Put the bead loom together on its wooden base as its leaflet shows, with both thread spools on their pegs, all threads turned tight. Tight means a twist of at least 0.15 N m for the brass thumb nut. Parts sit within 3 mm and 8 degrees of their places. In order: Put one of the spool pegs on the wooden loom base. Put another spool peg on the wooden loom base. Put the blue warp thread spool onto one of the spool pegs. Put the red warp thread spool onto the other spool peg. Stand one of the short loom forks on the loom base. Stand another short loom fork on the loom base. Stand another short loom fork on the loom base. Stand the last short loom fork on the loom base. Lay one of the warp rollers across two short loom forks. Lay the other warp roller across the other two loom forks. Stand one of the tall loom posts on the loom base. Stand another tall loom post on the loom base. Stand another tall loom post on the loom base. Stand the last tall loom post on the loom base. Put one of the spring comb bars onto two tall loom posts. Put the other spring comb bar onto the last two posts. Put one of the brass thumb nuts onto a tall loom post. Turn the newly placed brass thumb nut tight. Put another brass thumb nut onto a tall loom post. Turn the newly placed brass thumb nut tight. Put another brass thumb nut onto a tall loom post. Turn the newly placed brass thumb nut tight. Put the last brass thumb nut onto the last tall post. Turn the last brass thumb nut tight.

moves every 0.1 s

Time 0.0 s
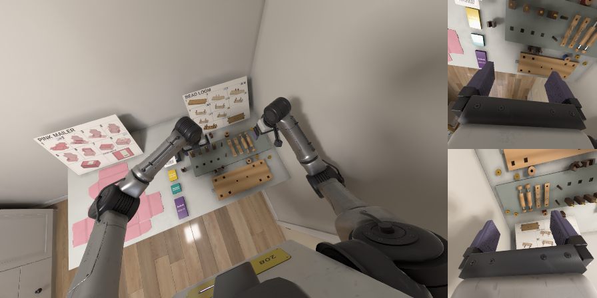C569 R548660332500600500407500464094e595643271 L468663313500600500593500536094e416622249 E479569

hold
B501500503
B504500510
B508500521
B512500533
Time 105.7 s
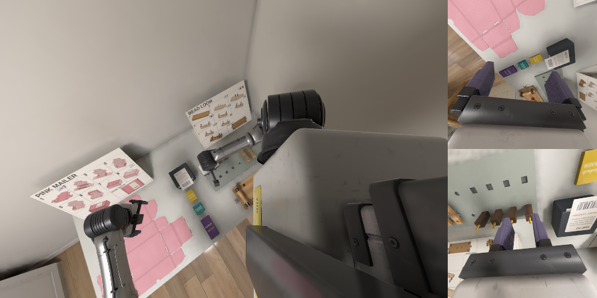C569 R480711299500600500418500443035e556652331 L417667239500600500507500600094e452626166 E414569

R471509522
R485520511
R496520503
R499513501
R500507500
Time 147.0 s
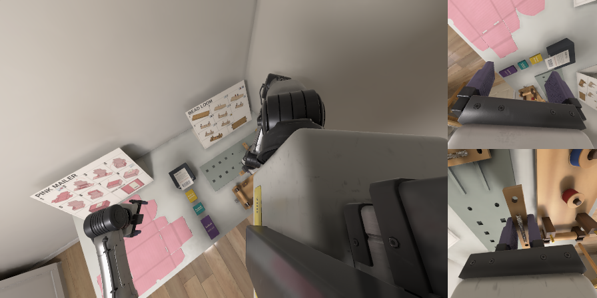C569 R537721300501600500552500415021e557626362 L417667239500600500507500600094e452626166 E414569

R503486464500553500500
R503486464500553501500e534515470
R503486463500553501500e537515465
R503487463500553500500e540514460
R504490464500553500500e542512454
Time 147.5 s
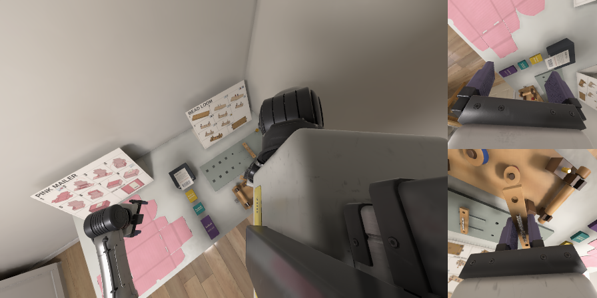C569 R539713281500600500461500408021e576633346 L417668239500600500507500600094e452626166 E414569

R503495467500549500500
R502507476500536500500
R501518486500522500500
R501519494500510500500
R500513498
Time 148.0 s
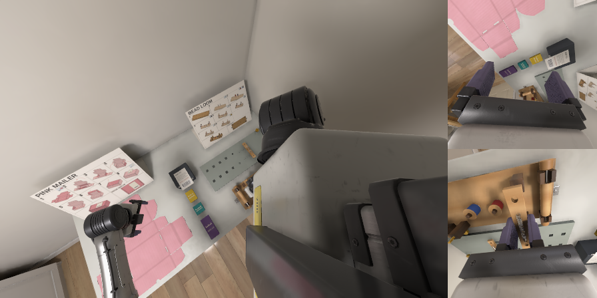C569 R540718270500600500418500443021e588638328 L417668239500600500507500600094e452626166 E414569

R500507500
R499505500
R500503500
R500502500
hold
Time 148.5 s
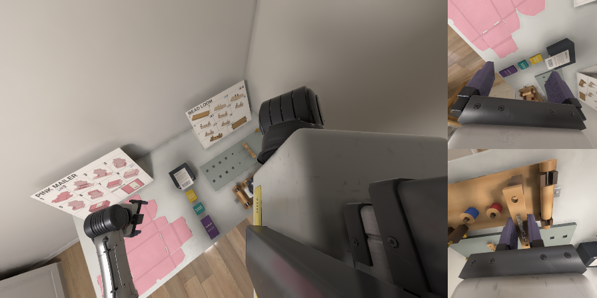C569 R540720270500600500418500443021e587638327 L417668239500600500507500600094e452626166 E414569

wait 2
R500501500
R500504500
R500506499
R500506499
R500506500
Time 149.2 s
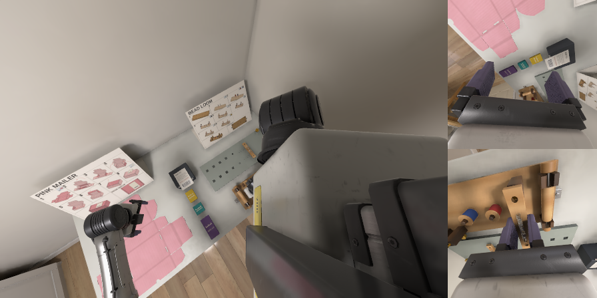C569 R540722270500600500418500443021e587639326 L417668239500600500507500600094e452626166 E414569

R500506501
R500506500
R500506500
R500506500e496502501
R500506500
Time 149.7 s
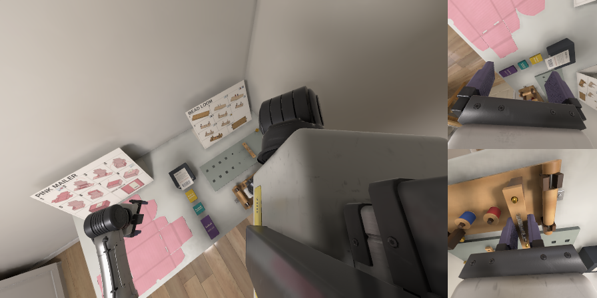C569 R540725270500600500418500443021e586640325 L417668239500600500507500600094e452626166 E414569

R500506500
hold
R500502500
hold
hold
R500500500
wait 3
R500500500500500500510
hold
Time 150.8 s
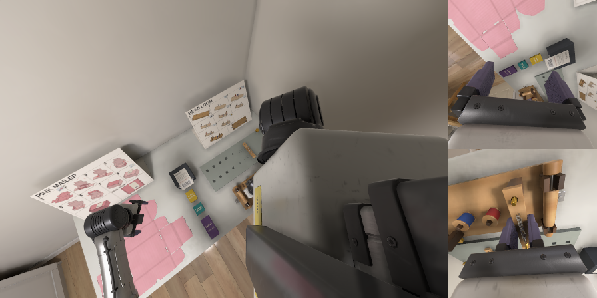C569 R540727270500600500418500443021e585641325 L417668239500600500507500600094e452626166 E414569

hold
hold
hold
hold
R500496500
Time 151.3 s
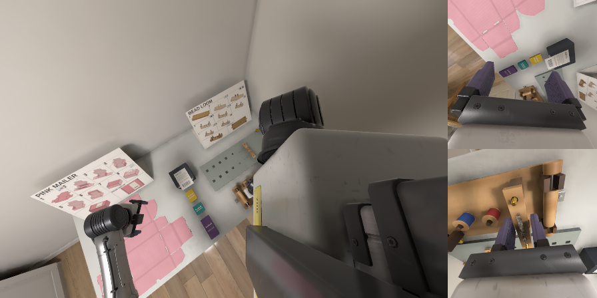C569 R540727270500600500418500443031e585641325 L417668239500600500507500600094e452626166 E414569

R500488500
R500479504500495500504
R501471512500483500500
R501473523500471500500
R501486532500459500500e471485551
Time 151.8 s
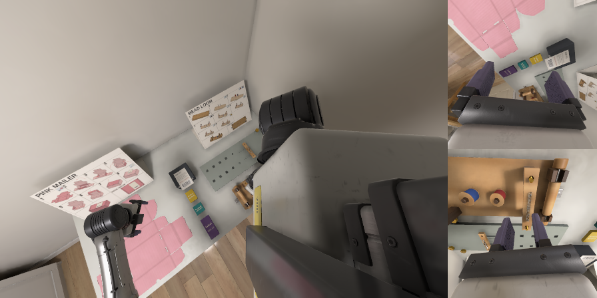C569 R540715276500600500437500423035e584636335 L417668239500600500507500600094e452626166 E414569

R501499536500452500500e462485552
R502505538500450500500e461483548
R503506538500450500500e463481541
R502506539500450500500
R502506539500450500500
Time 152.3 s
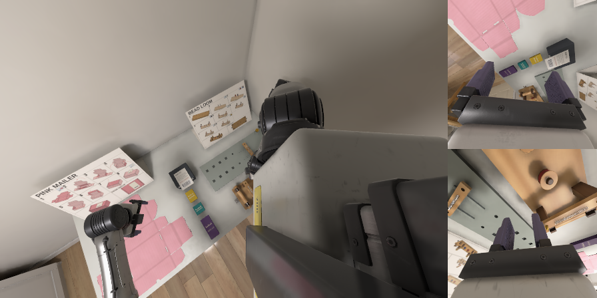C569 R541718296500600500521500402035e565627358 L417668239500600500507500600094e452626166 E414569

R502506538500450500500
R502505537500450500500
R502505538500449500500
R502505538500450500500
R503506538500450500500
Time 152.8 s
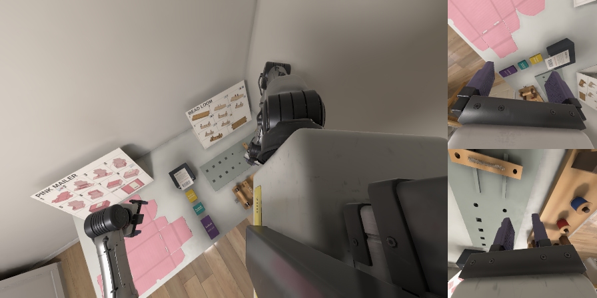C569 R543721315500600500589500455035e553616370 L417668239500600500507500600094e452626166 E414569

R502506537500450500500
R502506538500450500500
R502507538500450500500
R502510536501451500500
R502516530500458500500
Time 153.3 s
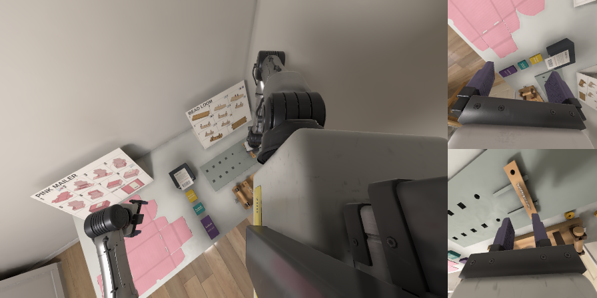C569 R544725334500600500591500540035e545608375 L417668239500600500507500600094e452626166 E414569

R501523520500472500500
R500524510500486500500
R500518502
R500511501
R500506501
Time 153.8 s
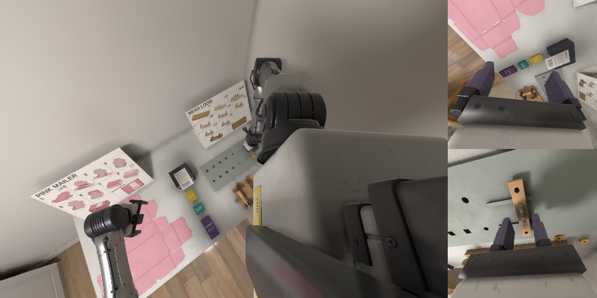C569 R544734338500600500582500557035e544613373 L417668239500600500507500600094e452626166 E414569

R500504500
R500503499
hold
R500501500
hold
hold
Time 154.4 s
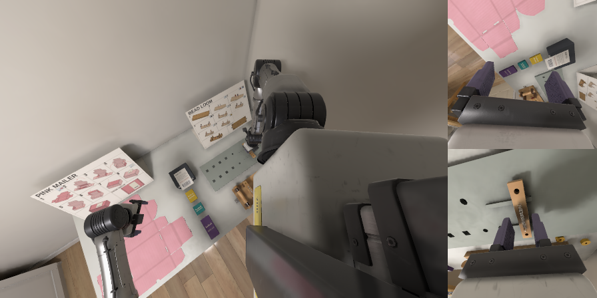C569 R544735338500600500582500557035e544615372 L417668239500600500507500600094e452626166 E414569

hold
R501507501
R501514502
R501515501
R500510500
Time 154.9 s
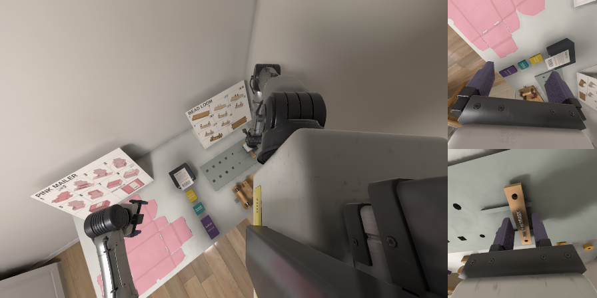C569 R544740338500600500582500557035e544618371 L417668239500600500507500600094e452626166 E414569

R500506500
R500505500500500500465
R500504500
R500502500
R500501500
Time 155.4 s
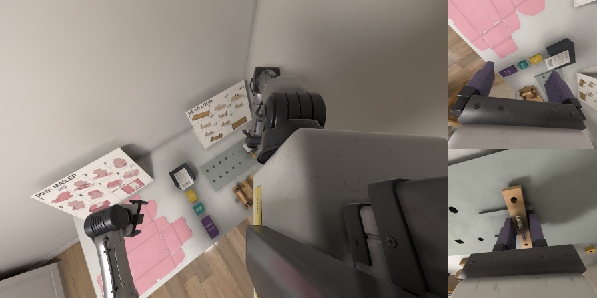C569 R544742338500600500582500557022e544620369 L417668239500600500507500600094e452626166 E414569

hold
hold
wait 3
R500490500
R502478498e497484510
R508465493
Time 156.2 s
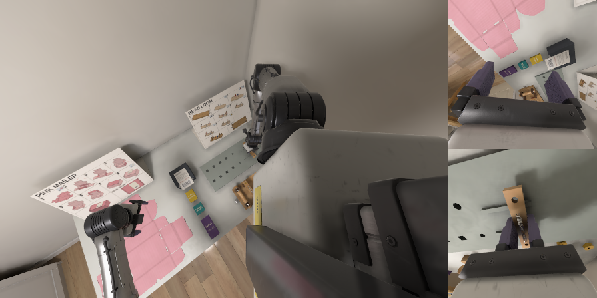C569 R544738338500600500582500557021e543617371 L417668239500600500507500600094e452626166 E414569

R515460485
R527462474
R536469465
R541476458
R542480457
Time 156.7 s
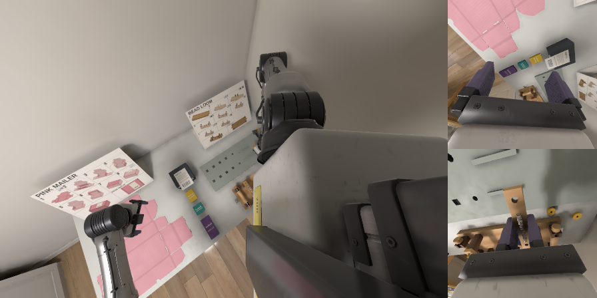C569 R558720324500600500582500557021e549610374 L417668239500600500507500600094e452626166 E414569

R543480457
R543481458
R542485459
R538491463
R527505474
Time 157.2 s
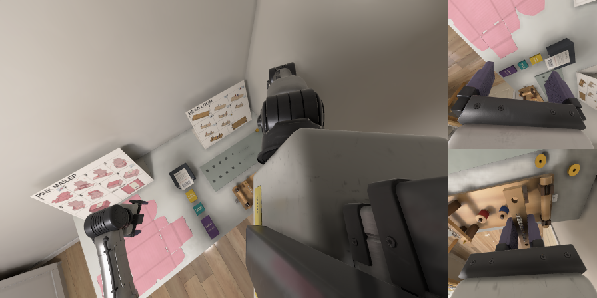C569 R579712303500600500582500557021e561618367 L417668239500600500507500600094e452626166 E414569

R514518487
R504520495
R501513499
R500507501
R500505501
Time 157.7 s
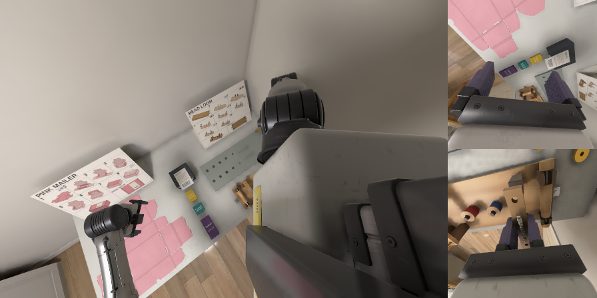C569 R583719300500600500582500557021e564623362 L417668239500600500507500600094e452626166 E414569

R500503500
R500502499
hold
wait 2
R500500501
R500502501e496503500
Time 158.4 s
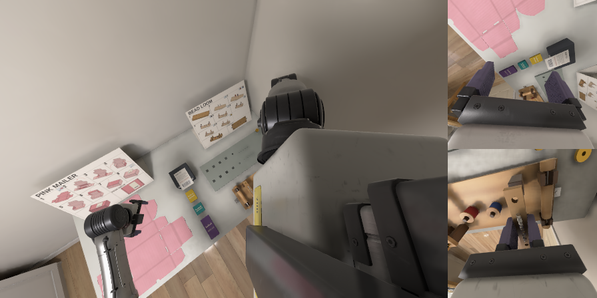C569 R583720300500600500582500557021e564624361 L417668239500600500507500600094e452626166 E414569

R500505501
R499506500500499500500
R500506500
R500506500
R500506500
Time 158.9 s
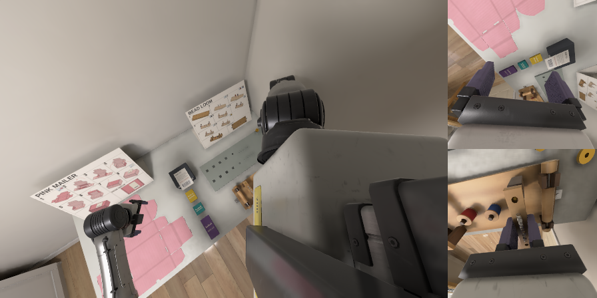C569 R583723300500600500582500557021e563625361 L417667239500600500507500600094e452626166 E414569

R500506500
R500506500
R500506500
R500506500
R500506500
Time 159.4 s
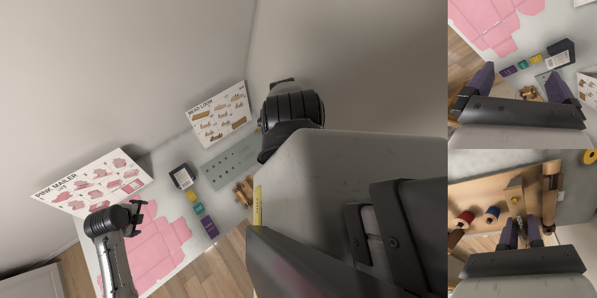C569 R583726300500600500582500557021e563627359 L417668239500600500507500600094e452626166 E414569

hold
hold
R500500500
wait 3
R500500500500500500510
hold
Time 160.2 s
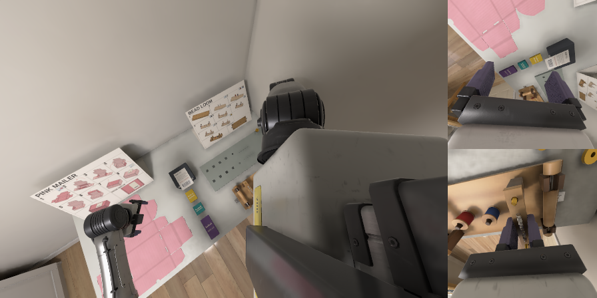C569 R583726300500600500582500557022e563627359 L417668239500600500507500600094e452626166 E414569

hold
hold
R500499500
R500491500
R500480501500499500507
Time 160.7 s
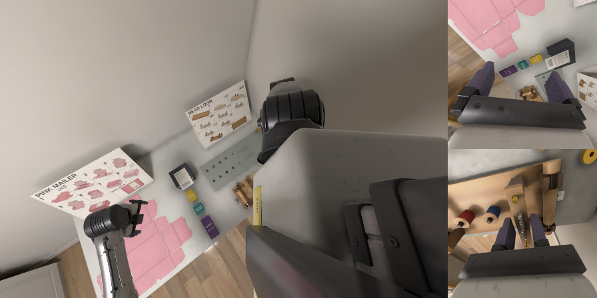C569 R583724300500600500582500557035e563627360 L417667239500600500507500600094e452626166 E414569

R507479515500487500500
R516485531500472500500
R524501546500459500500
R527517553500452500500
R527528554500450500500
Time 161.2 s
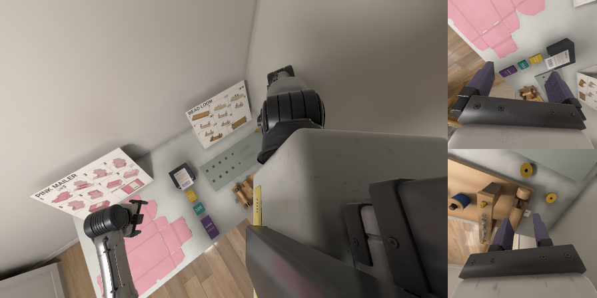C569 R593724319500600500534500594038e560619366 L417668239500600500507500600094e452626166 E414569

R527532552500452500500
R520533538500465500500
R510533520501481500500e499521485
R503525506
R500516501500499499500
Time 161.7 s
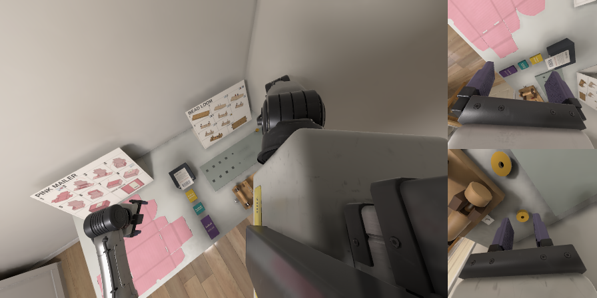C569 R598735334499600500491500600038e558623362 L416664240500600500507500600094e451622167 E414569

R501508501
R500505500
R500503498
R500502500
hold
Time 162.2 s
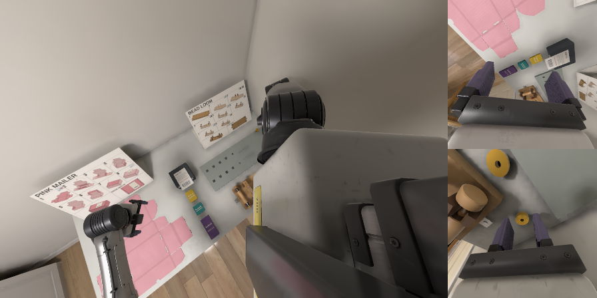C569 R598737334500600500491500600038e558625361 L416664240500600500507500600094e451622166 E414569

hold
hold
R500506500
R499510500
R499510499
R500507499
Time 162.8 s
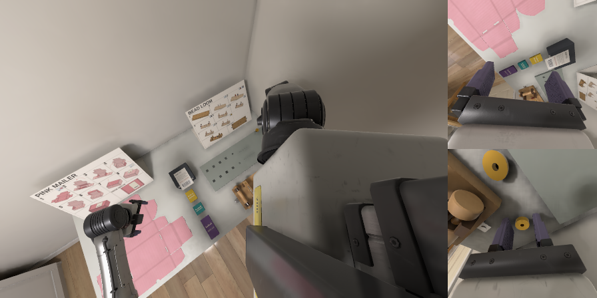C569 R598741334500600500491500600038e558627359 L416664240500600500507500600094e451622166 E414569

R500505500
R500503500
hold
hold
R500500500500500501462
R500501500
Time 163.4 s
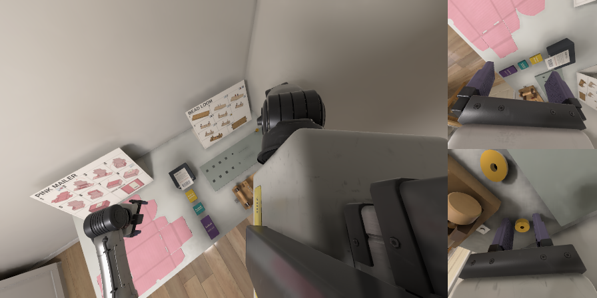C569 R598742334500600500491500600038e559628358 L416664240500600500507500600094e451622166 E414569

hold
hold
hold
hold
hold
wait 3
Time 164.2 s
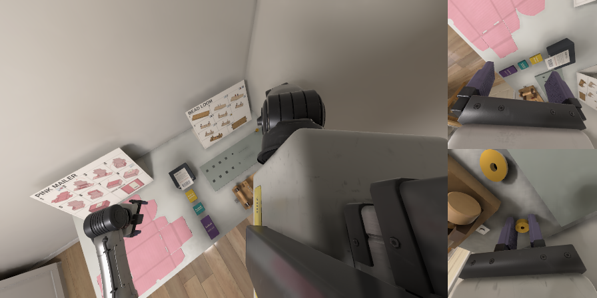C569 R598742334500600500491500600024e559628357 L416664240500600500507500600094e451622166 E414569

R500489499500499500500
R499477495500496500500
R497466484500487500500
R493462470500477500500
R491462456500467500500
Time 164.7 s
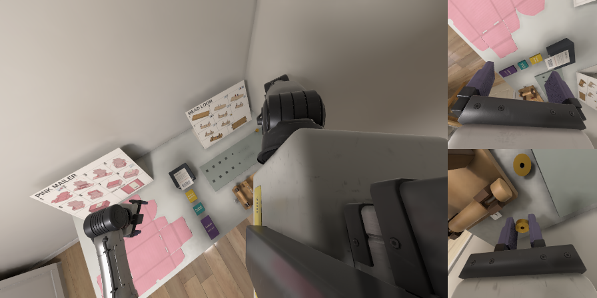C569 R597730328500600500474500597024e556622363 L416664240500600500507500600094e451622166 E414569

R489463449500461500500e485504501
R488464445500458500500
R488465445500458500500
R489467447500458500500
R490473450500461500500
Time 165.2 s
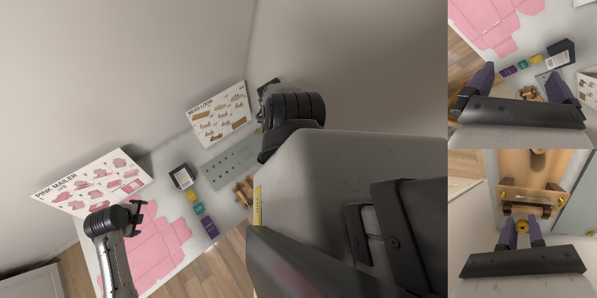C569 R591711301500600500417500556024e550627361 L416664240500600500507500600094e451622166 E414569

R492493463500472500500
R495512478499483500500
R498518491
R499513497500498500500
R500507499
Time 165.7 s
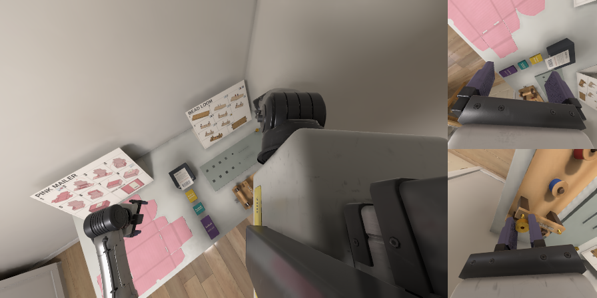C569 R589714290500600500405500530024e547635353 L416664240500600500507500600094e451622166 E414569

R500505500
R500503501
R500502500
R500501500
hold
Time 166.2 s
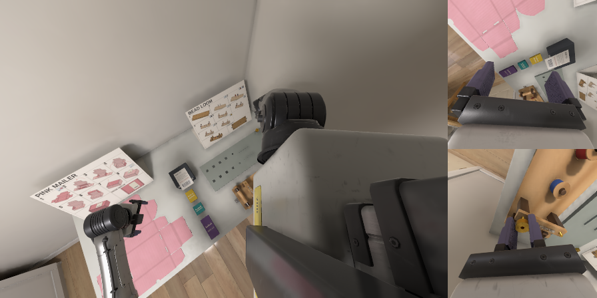C569 R589715291500600500405500530024e547636353 L416664240500600500507500600094e451622166 E414569

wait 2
R500501500
R500503500
R500505501
R500506500
R500507500
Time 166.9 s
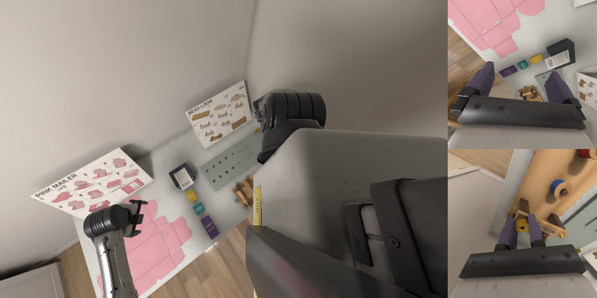C569 R589717291500600500405500530024e547636352 L416664240500600500507500600094e451622166 E414569

R500505500
hold
hold
R500501500500522500500
R499501500500545500500
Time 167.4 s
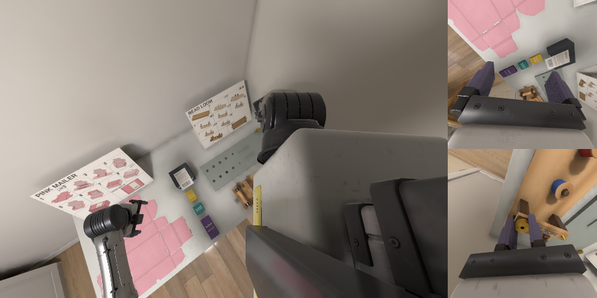C569 R589718291500600500408500540024e549636352 L416664240500600500507500600094e451622166 E414569

R500501501500557500500e521489506
R500501501500558500500
R500501501500558500500
R500501501500558500500
R500501501500557500500
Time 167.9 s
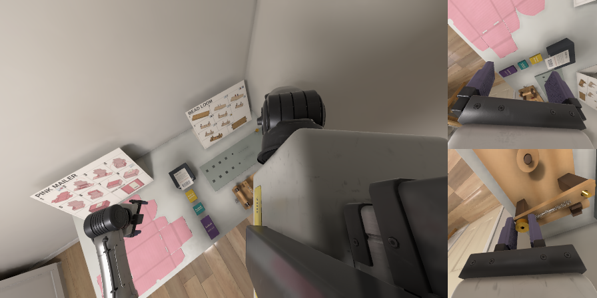C569 R590722290500600500485500599024e561633354 L417668239500600500507500600094e452626166 E414569

R500501501500557500500
R500501501500558500500
R500501500500558499500
R500501500500558499500e518491498
R501501500500558500500
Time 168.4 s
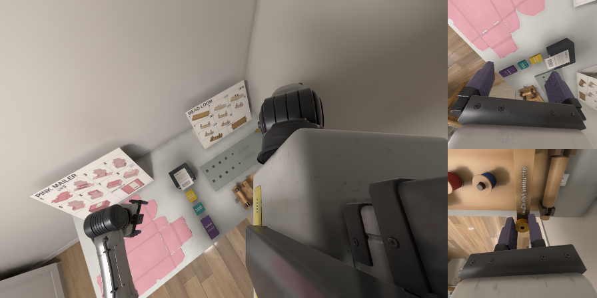C569 R590722290500600500576500565024e572628354 L417667239500600500507500600094e452626166 E414569

R501501500500558500500
R501501500500557500500
R500501500500558500500
R501501500500558500500e521490494
R500501500500558500500
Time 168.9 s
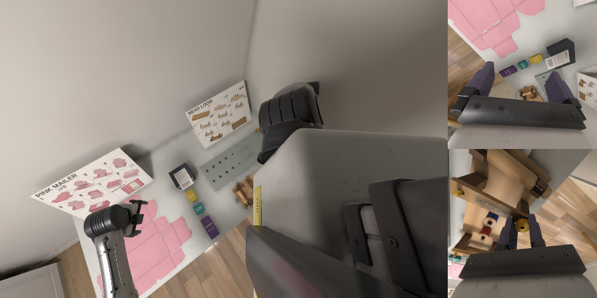C569 R590722290500600500595500468024e583622351 L417668239500600500507500600094e452626166 E414569

R500501500500553499500
R500501500500535500500
R501500500500514500500
hold
hold
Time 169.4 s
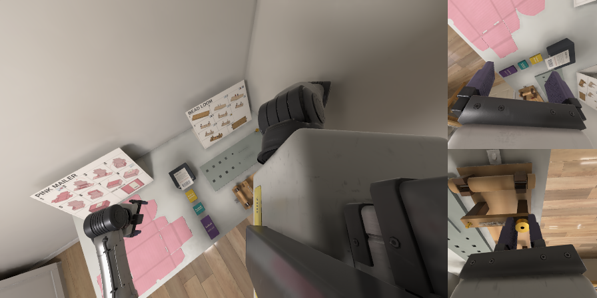C569 R589718291500600500568500426024e587616350 L416664240500600500507500600094e451622166 E414569

R500501500500500500510
hold
hold
hold
hold
hold
